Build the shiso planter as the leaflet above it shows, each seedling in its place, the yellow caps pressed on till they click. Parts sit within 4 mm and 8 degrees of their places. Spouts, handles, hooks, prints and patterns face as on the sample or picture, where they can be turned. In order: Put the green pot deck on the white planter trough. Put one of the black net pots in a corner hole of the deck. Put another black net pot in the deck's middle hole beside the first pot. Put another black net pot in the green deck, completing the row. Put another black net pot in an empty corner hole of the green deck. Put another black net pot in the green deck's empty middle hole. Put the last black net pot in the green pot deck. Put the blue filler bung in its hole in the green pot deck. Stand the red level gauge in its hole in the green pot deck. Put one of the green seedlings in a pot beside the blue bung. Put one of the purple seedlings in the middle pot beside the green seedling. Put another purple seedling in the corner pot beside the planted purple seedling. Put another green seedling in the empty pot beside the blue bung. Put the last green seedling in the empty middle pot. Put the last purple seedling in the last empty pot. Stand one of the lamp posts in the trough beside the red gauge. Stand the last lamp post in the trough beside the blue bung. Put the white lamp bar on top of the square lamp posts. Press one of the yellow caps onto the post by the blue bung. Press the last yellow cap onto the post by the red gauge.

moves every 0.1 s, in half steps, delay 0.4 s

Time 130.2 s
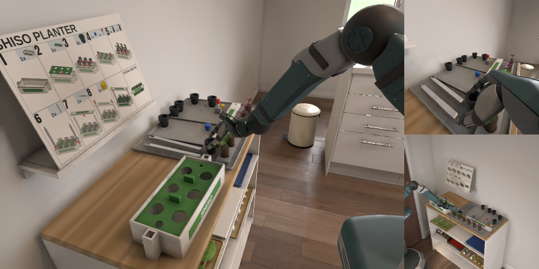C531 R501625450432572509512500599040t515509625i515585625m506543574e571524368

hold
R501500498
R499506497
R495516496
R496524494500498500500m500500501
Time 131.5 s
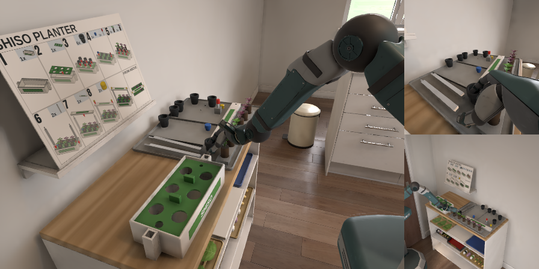C531 R500631449431572508512500599035t515511625i515580625m506543575e569528370

Rt501511498i501489498m500500497
Rt500509499i500491499m500500497
Rt499501501i499499501m500500503
Rt499500501i499501501
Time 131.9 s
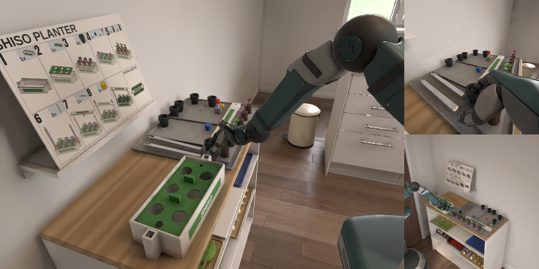C531 R500631449431572508512500599030t515514625i515575625m506543573e569528371

Rt499501501i499499501
Rt500504500
Rt500505500i500496500
Rt500505500i500495500
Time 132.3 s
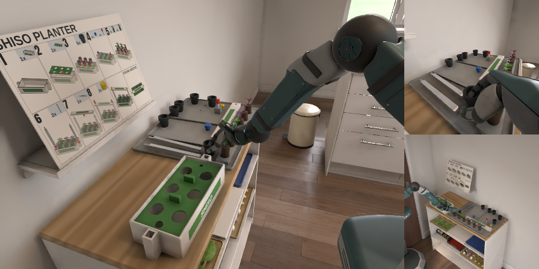C531 R500631449431572508512500599014t516525624i516565624m506543571e569528371

Rt500505500
Rt500504500i501495500
Rt500504500i501495500
Rt500504500i501495500
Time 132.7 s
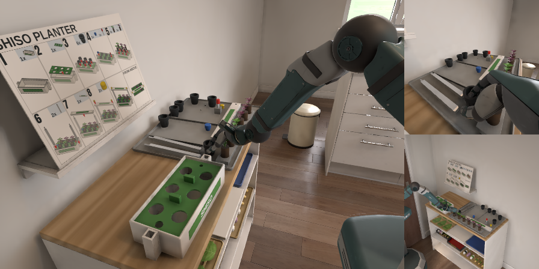C531 R500631449431572508512500599011t515527624i515564625m506543574e569528371

Rt499504500i500495500
Rt499505500i500495500
Rt500505500i501495500
Rt501503499i501497499
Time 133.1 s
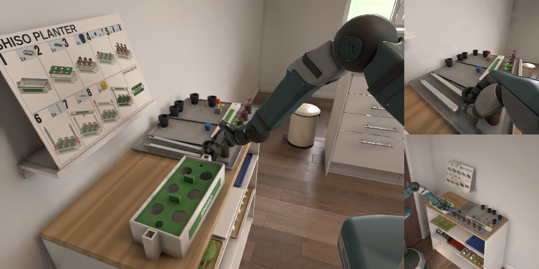C531 R500631449431572508512500599004t515532624i516559625m506543574e569528371

Rt501506498i501493497m500500498
Rt501510496i501490495m500500497
Rt501513495i501493496m500500497
Rt501513496m500500497
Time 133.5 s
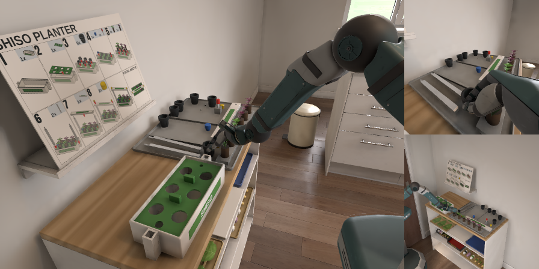C531 R500631449431572508512500599000t515535625i516555626m506543574e569528370

Rt501510497m500500497
Ri502490496m500500497
hold
Rm500500497
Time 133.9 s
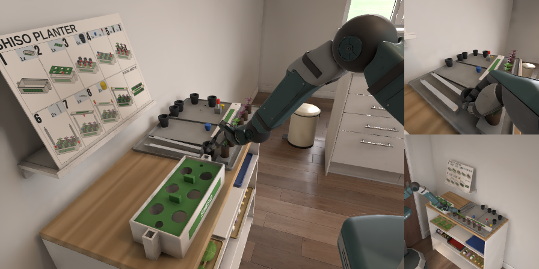C531 R500631449431572508512500599000t515537624i516554625m506543571e569528371

Rt501506498i501492497
R500492500t500502499i500497499m501500500
R500484500t500499500i500501500m500500502
R501476498t500497500i500504500
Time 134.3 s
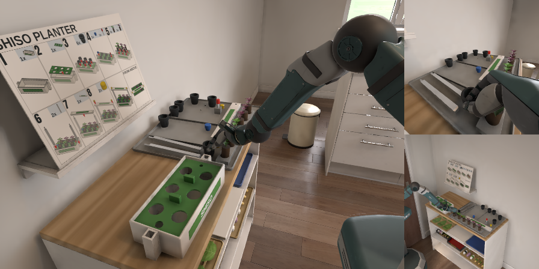C531 R500631449431572508512500599000t515537624i517554625m506543569e568528371

R501474498t500495500i500505500
R500480500t500483500i499519500m500500502
R500488500t500474500i499528500m500499503
R500494500t500480500i499523500m500499503
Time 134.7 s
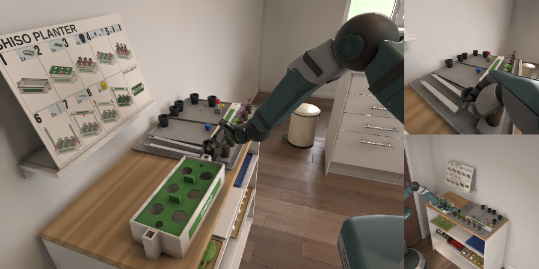C531 R500629449431572508512500599000t515535624i516555625m507543568e569527370

Rm500500504
R500498500
hold
hold
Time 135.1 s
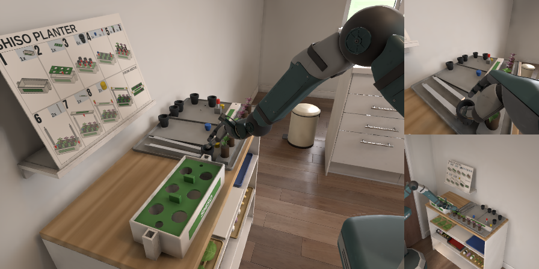C531 R500625449431572508512500599022t515521624i516572626m506543570e570524368

hold
R500494500501498498500
R500490500502496494500
R500488500504492489500
R497488501504488482500
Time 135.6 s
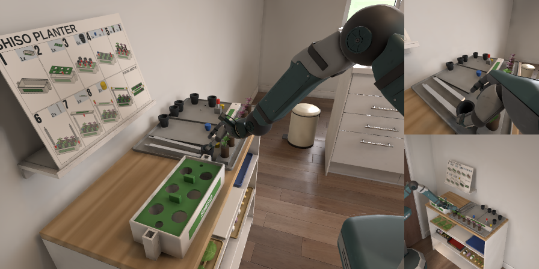C531 R500625449431572508512500599039t515509624i515584625m506543574e570524368

R496490501505484479500
R494494498507480475500
R494496498507478473500
R494498498507476473500
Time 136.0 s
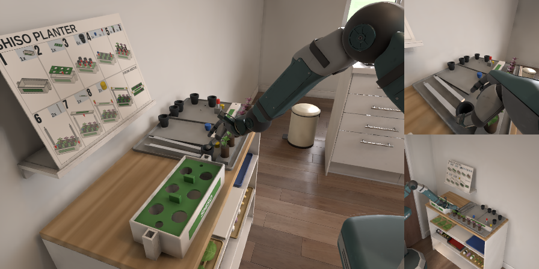C531 R500623449435576507507497600039t515509624i515584625m506543574e571523367

R494500500507476473500
R494500500507476475500
R494500498507476475500
R494502498507474475500
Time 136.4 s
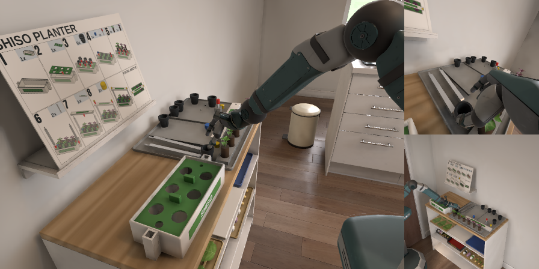C531 R500622449450587502491492599039t515509624i515584625m506543574e571522367

R494502498507474475500
R494502500506474477500
R494502498506474477500
R494502498506474477500
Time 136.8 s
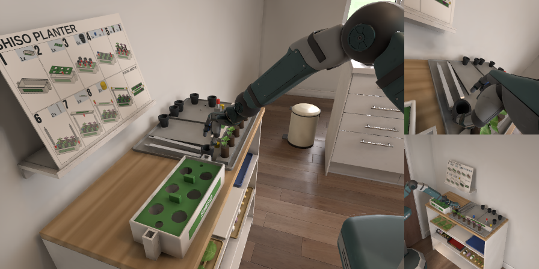C531 R499623449470596500468490594039t515509624i515584625m506543574e569523367

R494502498505474479500
R494504498505476480500
R496502499503480484500
R496500499503482486500
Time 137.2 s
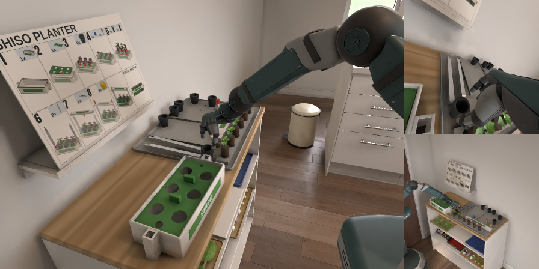C531 R498624448486599501451492587039t515509624i515584625m506543574e568524367

R497502497504486489500
R498502499503490492500
R498500499502494494500
R498500499501496496500
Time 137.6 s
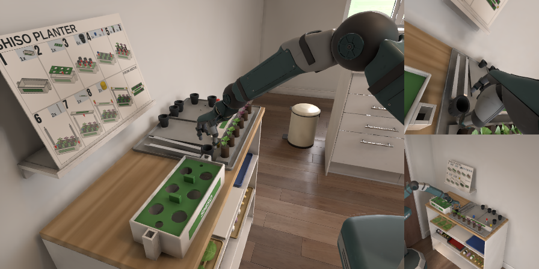C531 R498624448499600503436497577039t515509624i515584625m506543574e567526368

hold
hold
R500500500500500500500
hold
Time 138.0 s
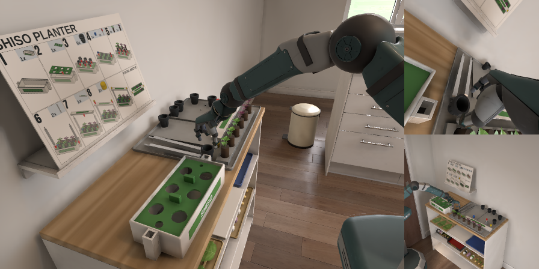C531 R498625448505600505430500572039t515509624i515584625m506543574e566527368

hold
R503506499
R503514499
R501522498
R500524500t500505500i500495500
R500520500t500506500i500496500m500500499
R500512500t500504500i500496500m500501500
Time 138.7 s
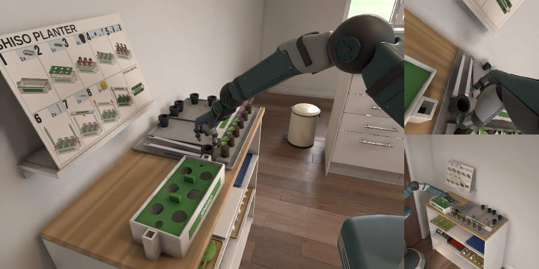C531 R498625448505600505430500572039t515509624i515584625m506543574e566528368

Rt500504500i500497500
R500500500t500499500i500499500m500500501
Rt500503500i500496500m500500499
Rt500503500i500495500m500499500
